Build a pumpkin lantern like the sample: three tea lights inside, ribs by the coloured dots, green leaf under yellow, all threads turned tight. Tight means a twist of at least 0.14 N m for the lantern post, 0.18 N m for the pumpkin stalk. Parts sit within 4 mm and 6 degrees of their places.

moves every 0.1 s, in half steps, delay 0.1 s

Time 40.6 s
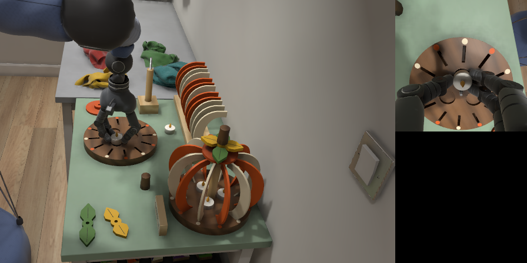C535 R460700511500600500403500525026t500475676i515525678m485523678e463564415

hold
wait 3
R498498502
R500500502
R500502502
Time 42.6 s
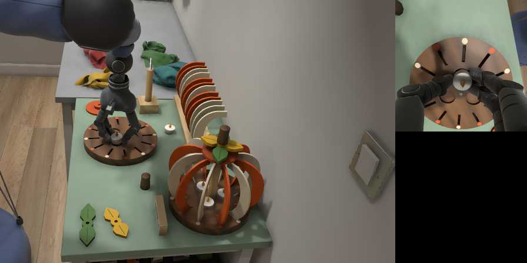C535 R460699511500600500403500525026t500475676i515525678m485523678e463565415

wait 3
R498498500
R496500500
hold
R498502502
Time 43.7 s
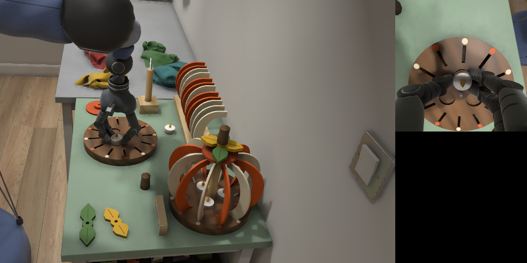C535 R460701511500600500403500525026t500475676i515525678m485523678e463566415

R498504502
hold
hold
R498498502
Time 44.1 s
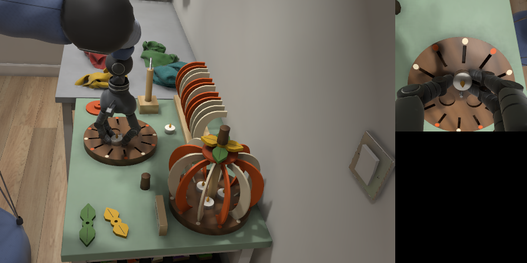C535 R460701511500600500403500525026t500475676i515524678m485523678e463566415

R496492502
R496486502
R498484500
R498488500
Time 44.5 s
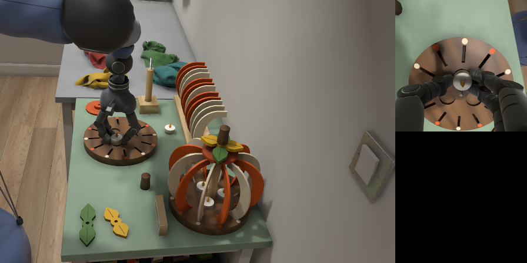C535 R460700511500600500403500525026t500475676i515525678m485523678e463565415

R498494502
Re500496502
hold
hold
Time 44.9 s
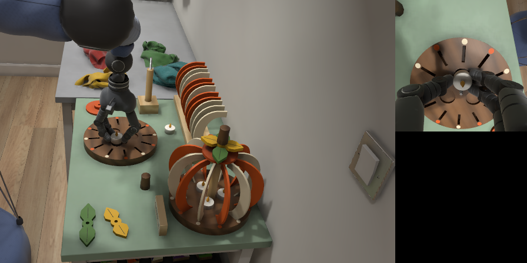C535 R460699511500600500403500525026t500475676i515525678m485523678e463564415

hold
R498498502
R500500502
R500502502
R498506502
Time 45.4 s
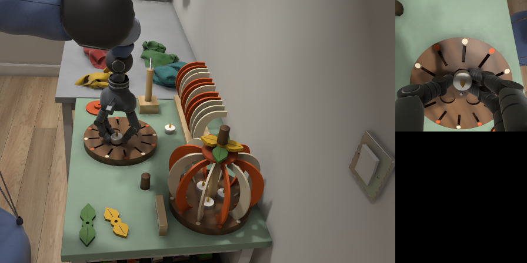C535 R460699511500600500403500525026t500475676i515525678m485523678e463564415

R498508502
R498508502
R498506502
R496504502
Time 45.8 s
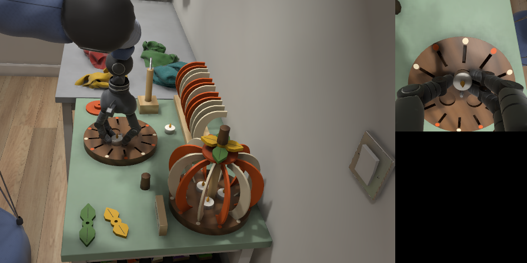C535 R460701511500600500403500525026t500475676i515525678m485523678e463565415

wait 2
R498498502
R496492502
R496486502
R498484502
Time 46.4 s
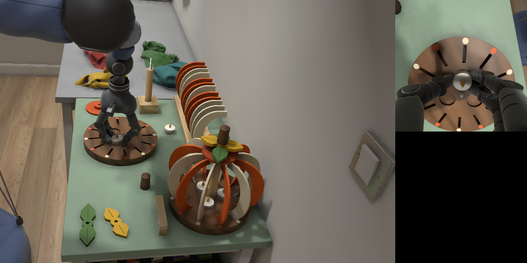C535 R460701511500600500403500525026t500475676i515525678m485523678e463565415

R498488502
hold
hold
hold
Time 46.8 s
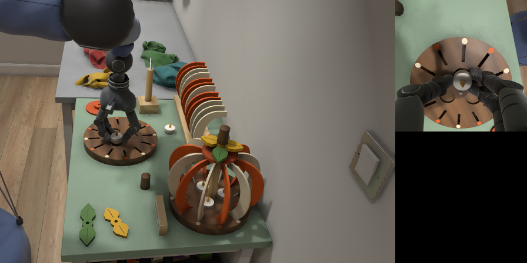C535 R460699511500600500403500525026t500475676i515525678m485523678e463564415

hold
R498498500
R498500500
R498504500
R498506500
R498504502
R498504502
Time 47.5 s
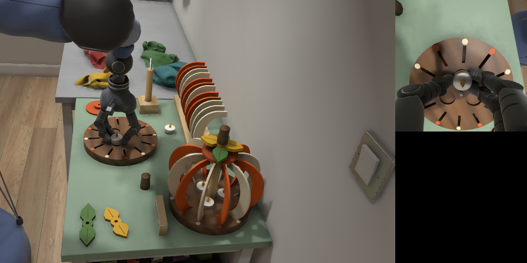C535 R460700511500600500403500525026t500475676i515525678m485523678e463565415

R498504502
hold
R498500502
hold
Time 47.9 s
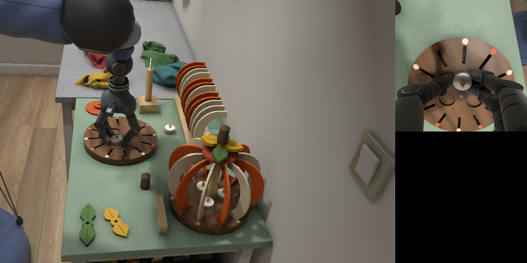C535 R460701511500600500403500525026t500475676i515525678m485523678e463566415

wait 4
R498498504
hold
hold
hold
Rt500506498i500494498m500495498
Rt500501500i500499500m500499500
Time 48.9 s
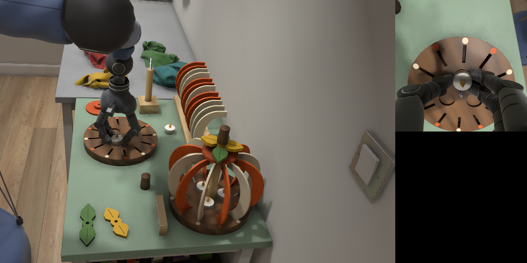C535 R460701511500600500403500525026t500475676i515525678m485523678e463566415

Rt500499500i500502500m500502500
Rt500498500i500503500m500503500
Rt500496500i500504500m500504500
Rt500492500i500508500m500509500
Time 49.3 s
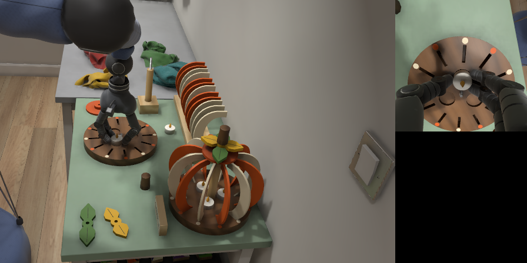C535 R460701511500600500403500525030t500473676i515526678m485525678e463566415

Rt500488500i500512500m500510500
Rt500487500i500513500
Rt500493500i500511500
Rt500499500
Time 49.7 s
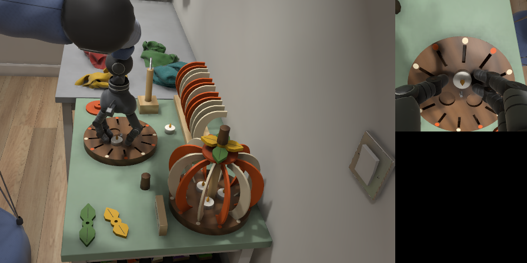C535 R460701511500600500403500525051t500462676i515536678m485534678e463566415

Rt500502500
hold
R498488502i500500501
R496474502t500501500i500499501
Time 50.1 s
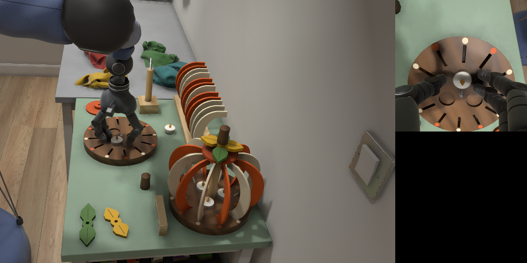C535 R460701511500600500403500525055t500461676i515542678m485536678e463566415

R498462500i500496500e495474493
R498456500i500495500
R498464502
Ri500497500
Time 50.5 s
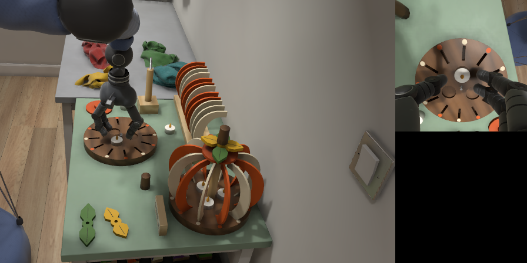C535 R460695511500600500403500525054t500462677i515539678m485536678e462561414

R500494502
hold
hold
hold
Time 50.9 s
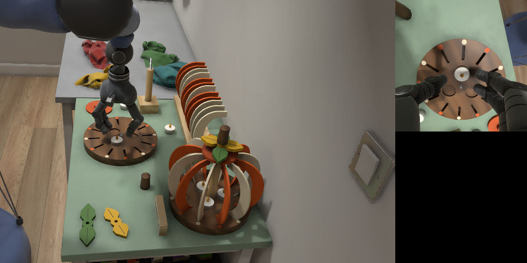C535 R460693511500600500403500525052t500462677i515537678m485536678e462560414

R505490507500506500500
R516480516500514500500
R533464528502528498500
R549454542502540498500
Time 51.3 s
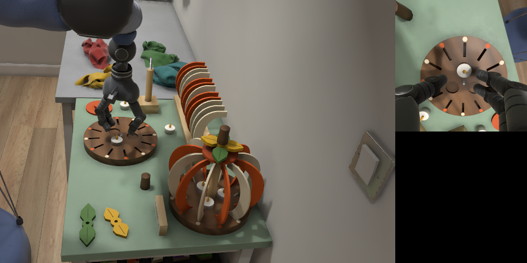C535 R462691512500600500404500529052t500462677i515537678m485536678e462559415

R566444554502554498500e506478531
R577438564502562498500
R583436566502566496500
R583438566502566496500e507464557
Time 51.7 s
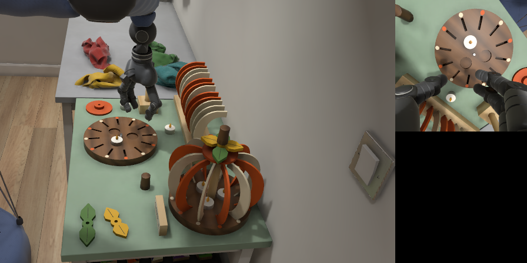C535 R475680523501600502422500562052t500462677i515537678m485536678e463554422

R583442566502566496500e504448567
R577452564503560494500e506468567
R562484552503550494500e510506554
R546522538500538496500e513532546
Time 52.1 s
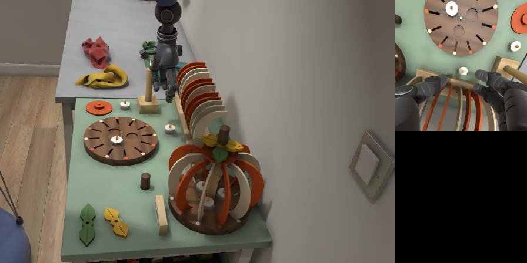C535 R495668538505600502464500593052t500462677i515537678m485536678e464546436

R528564521500524496500e514552534
R515592512500512496500e514566520
R503602504e512570516
R498592502e509562509
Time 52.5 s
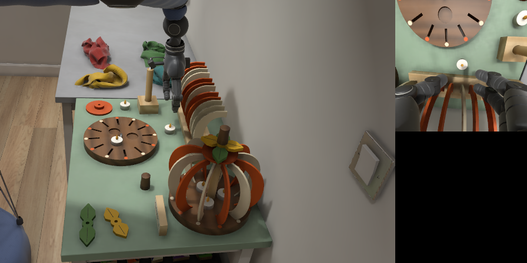C535 R501683542507600501479500598052t500462677i515537678m485536678e467555444

R496566500e506548503
R494542499e504534502
R496518502e502518502
hold
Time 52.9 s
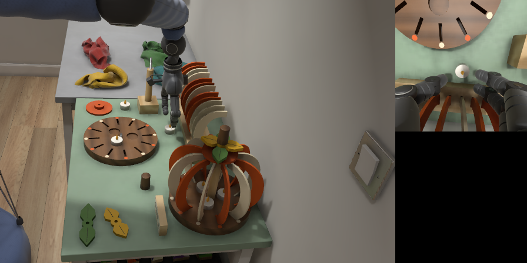C535 R501696542507600501479501598052t500462677i515537678m485536678e469565446

R498498502
hold
Rt500504500i500496500m500496500
R498504500t500502500i500498500m500499500
R496512502t500507499i500495499m500495500
R496524502t500501500i500499500m500499500
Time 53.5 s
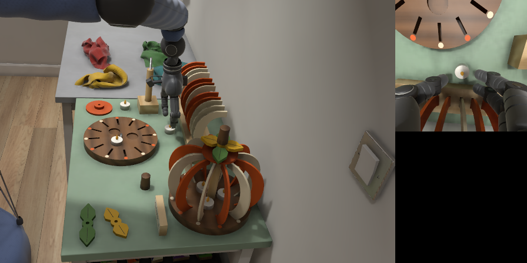C535 R501696542507600501479500598049t500463677i515535678m485535678e469565446

R498532502500500500500t500506499i500495499m500495499
R498536502t500500501i500499500m500499500
R498532502t500504500i500497500m500497500
R498520502t500498501i500501501m500501501
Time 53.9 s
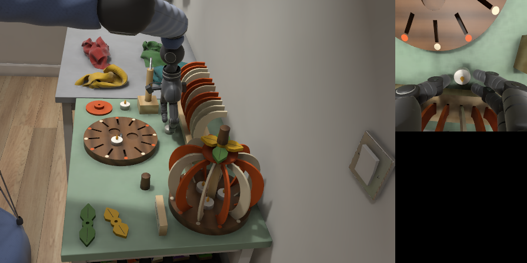C535 R501704542507600501479500598040t500468676i515531677m485531677e469570447

R496510502
hold
R498500500t500499500
hold
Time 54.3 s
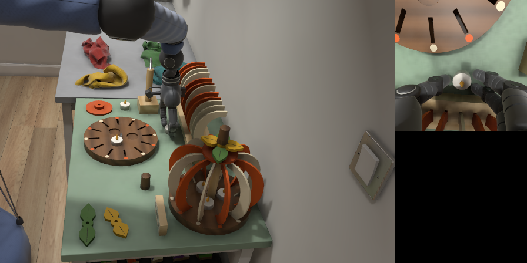C535 R501707542507600501479500598042t500467677i515532678m485531678e469573447

hold
Rt500505500i500495500m500496500
Ri500494500m500495500
Rt500506500m500495500
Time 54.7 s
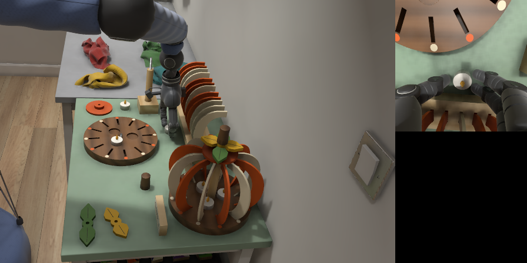C535 R501707542507600501479500598039t500469677i515530678m485530678e469573447

Rt500506500i500494500m500495500
Rt500506500i500494500m500495500
Rt500501500i500494500m500495500
Rt500504499i500497499m500498499
Rt500509497i500494498m500494498
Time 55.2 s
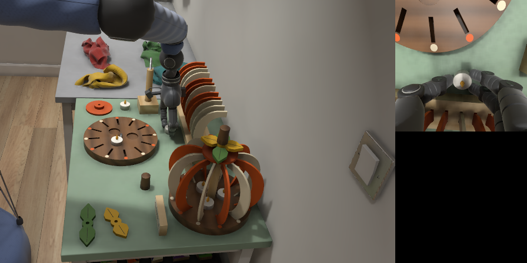C535 R501707542507600501478500598029t500474677i515525679m485526679e469573447

Rt500515494i500491496m500491496
Rt500515494i500490496m500490497
Rt500515495i500489496m500489497
hold
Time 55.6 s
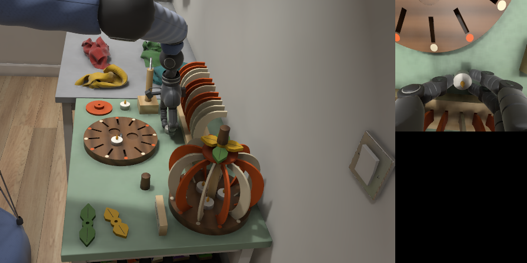C535 R501707542507600501479500598027t500475676i515524678m485525678e469573447

hold
R498496502
hold
R498494502
R498488502
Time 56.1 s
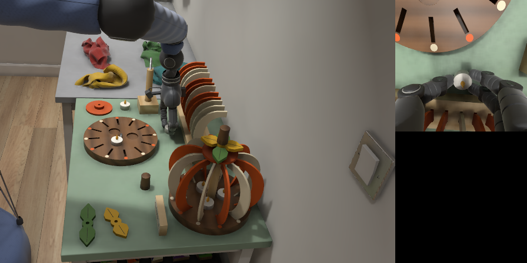C535 R501707542507600501479500598026t500476676i515524678m485525678e469573447

R498474502e500486500
R494458499e498474496
R485446492e496466481
R470448482500498502500
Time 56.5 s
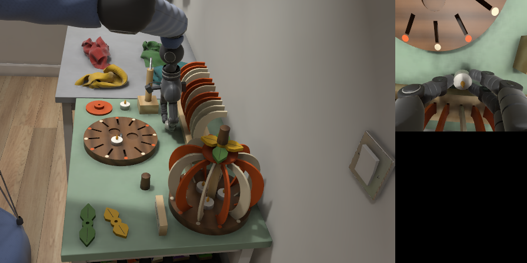C535 R501702542507600501478500598026t500476676i515524678m485525678e469569446

R453456470
R433474458500496500500
R414496447500496500500e491494441
R408510443500496502500
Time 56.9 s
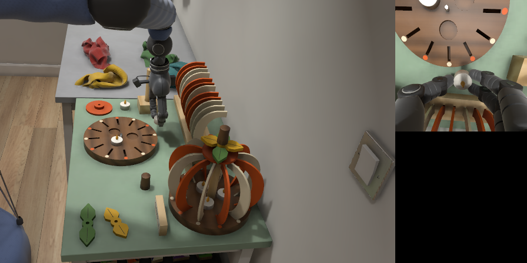C535 R491694536507600502477500597026t500476676i515524678m485525678e467563437

R414516445500496502500
R429516455
R451512470498498502500
R470508484498498502500
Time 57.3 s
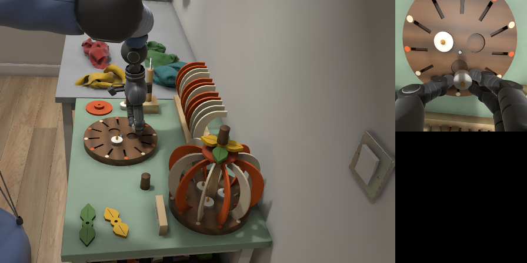C535 R472697523507600502474500597026t500476676i515524678m485525678e465565425

R485504494
hold
hold
hold
hold
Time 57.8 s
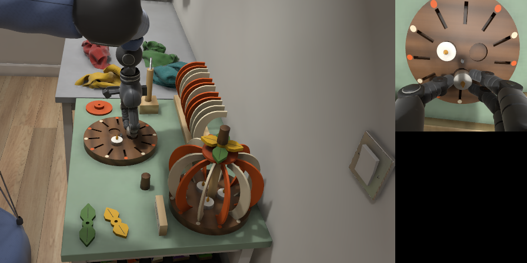C535 R470698522507600502473500596026t500476676i515524678m485525678e465566423

R500500500e500498500
R500502500
R500502500
R498506500
R498508500
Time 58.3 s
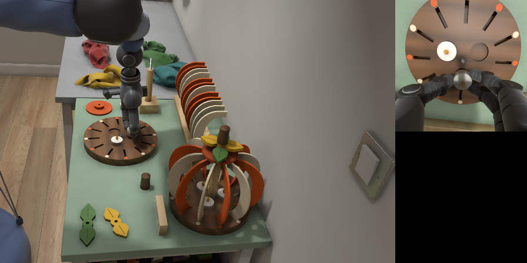C535 R470699522506600502473500596026t500476676i515524678m485525678e465565423

R498508500
R498506502
R498502502
hold
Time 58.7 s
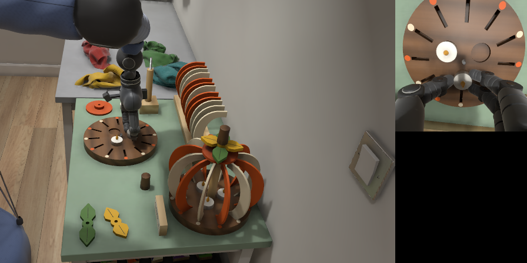C535 R470701521506600502473500596026t500476676i515524678m485525678e465567424

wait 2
Rt500510497i500491498m500491498
Rt500503499i500497499m500497499
Rt500499500i500501500m500501500
Rt500498500i500502500m500502500
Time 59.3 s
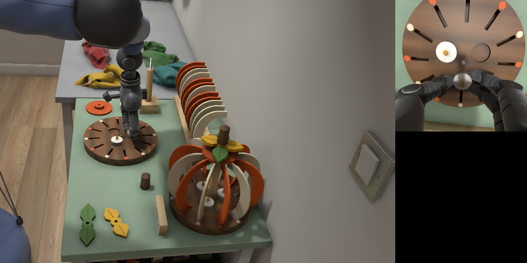C535 R470701521506600502473500596027t500475677i515524678m485525678e465567423

Rt500497500i500504500m500504500
Rt500496500i500505500m500504500
Rt500489500i500513501m500511500
Ri500514500m500509500
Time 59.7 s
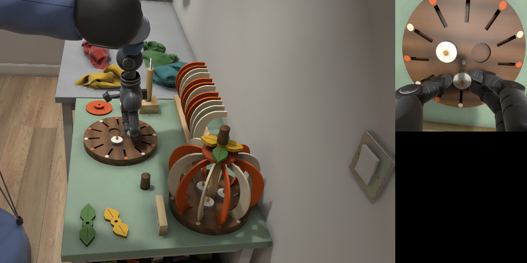C535 R470701521506600502473500596035t500471677i515527678m485529678e465567423

Rt500493500i500514500m500506500
Ri500510500
Ri500506500
R498494502
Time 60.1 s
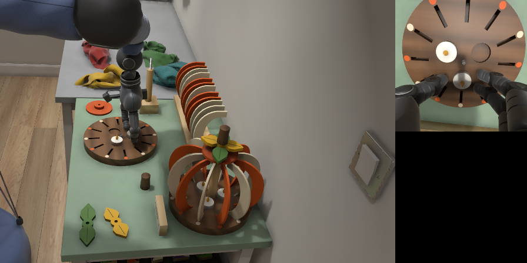C535 R470701521506600502473500596054t500462677i515541678m485536678e465567423

R498490502i500501501
R498476504i500497501
R497460508i500494501
R493450523500502500500i500494500
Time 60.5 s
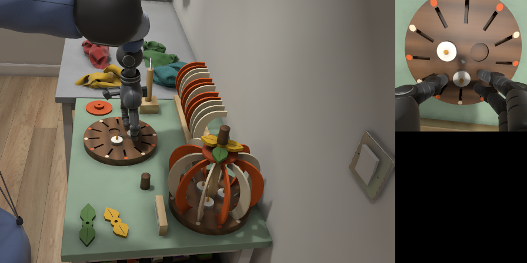C535 R470698522507600502473500596054t500462677i515541678m485536678e465566423

R487452545500504502500e505474539
R479464574498506502500e512480568
R476478598498510504500e515494592
R470494613497512506500e515510609
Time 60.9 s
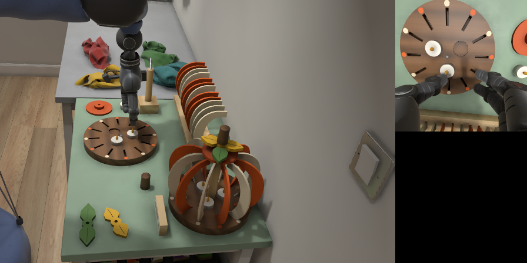C535 R468690531506600502476500597052t500462677i515537678m485536678e466560431

R469502621500512504500e512518616
R467510621500510504500e508526616
R470510617500510504500e503528613
R474516600500510504500e499528595
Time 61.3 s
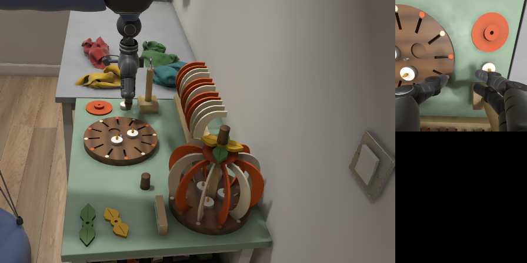C535 R462690555502600500484500599052t500462677i515537678m485536678e469563457

R478522580502508502500
R488520549
R493518525502502500500
R495508509
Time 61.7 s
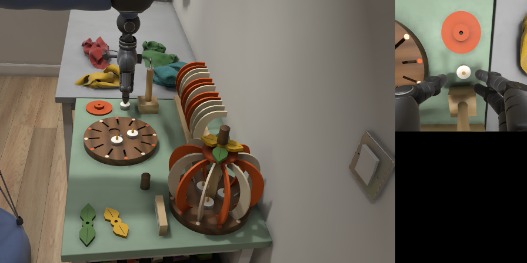C535 R458695572500600499490501599052t500462677i515537678m485536678e468568473

hold
R498498502
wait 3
R500498500
hold
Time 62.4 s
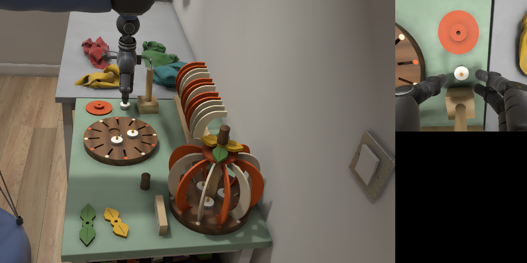C535 R458696574500600500490500600052t500462677i515537678m485536678e468569474

hold
hold
R498504502t500502500i500498500m500498500
R496512502t500506499i500495499m500495499
R496524500t500502500i500498500m500498500
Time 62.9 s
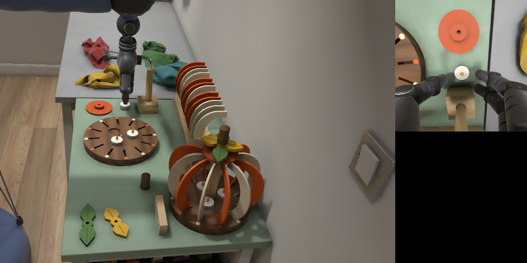C535 R458696574500600500490500600052t500462677i515537678m485536678e468570474

R496532500t500507499i500494499m500494499
R496536500t500501500i500498500m500499500
R496532502t500505499i500496499m500496499
R498520502t500499500i500501500m500501500
